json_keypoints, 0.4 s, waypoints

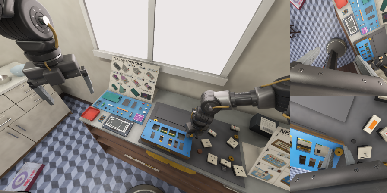R 457 -251 874, 0 0 -100, 23 -97 0, 31. L 380 259 1267, 0 0 -100, 48 -88 0, 110. Base. Camera 130 5 1537, 69 4 -72, 6 -100 0
{"right": {"points": [457.2, -250.4, 994.3, 451.2, -225.8, 874.3, 463.2, -275.7, 874.4]}, "left": {"points": [380.6, 258.8, 1386.8, 411.4, 201.6, 1266.8, 349.3, 315.8, 1266.8]}, "base": [0.0, 0.0, 0.000]}

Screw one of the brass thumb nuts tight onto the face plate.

{"right": {"points": [457.2, -250.9, 993.8, 433.2, -243.0, 873.8, 481.9, -258.9, 873.9]}, "left": {"points": [380.4, 259.1, 1386.8, 411.1, 201.9, 1266.8, 349.0, 316.1, 1266.8]}}
